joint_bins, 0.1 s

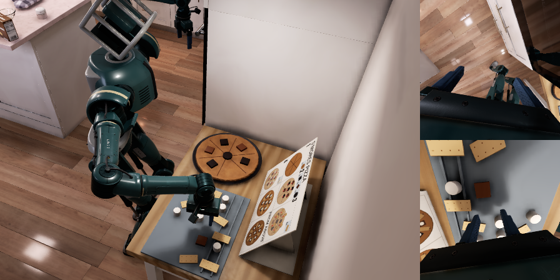R joints 99 80 -112 98 -90 77 -68, 406 -461 62, -1 1 -100, -100 9 1, 45. L joints 47 131 -37 127 121 -87 40, 221 443 264, 1 0 -100, 52 -85 0, 110. Torso joints 409. Base. Camera 459 -1181 1176, -4 71 -70, 100 8 3

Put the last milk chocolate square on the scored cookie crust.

127 130 129 120 129 128 127 105 128 128 128 128 128 128 128 255 128 128 128 128
